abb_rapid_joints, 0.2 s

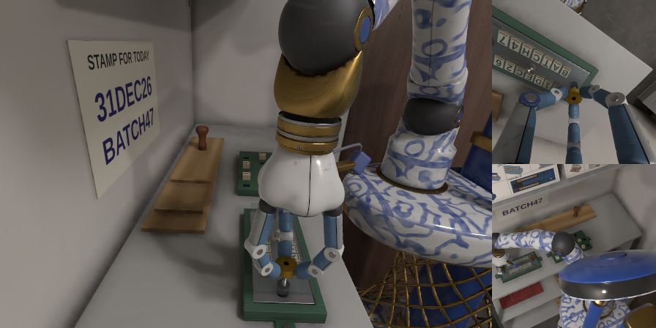R joints -40 33 6 87 -4 60 -43, 428 359 70, 0 1 -100, 0 100 1, 21, tips 0 -19 146, 16 9 146, -17 9 146. Torso joints 478. Base. Camera 492 611 307, -3 -91 -40, -100 0 5
MoveAbsJ [-40.2,33.0,5.8,87.0,-3.5,59.7,-43.3], vmax, fine, tool0;
g_MoveTo 21.4;
Set_thumb [0.0,-18.8,146.3];
Set_index [15.7,9.1,146.4];
Set_middle [-16.7,9.3,146.4];
Set_torso [478.3];
Set_base [0.0,0.0,0.0];

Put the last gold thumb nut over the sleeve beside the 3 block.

MoveAbsJ [-40.2,33.1,5.8,87.2,-3.6,59.4,-43.2], vmax, fine, tool0;
g_MoveTo 6.2;
Set_thumb [0.0,-10.8,143.3];
Set_index [5.7,4.1,142.4];
Set_middle [-4.7,4.3,141.4];
Set_base [0.1,-0.1,0.0];
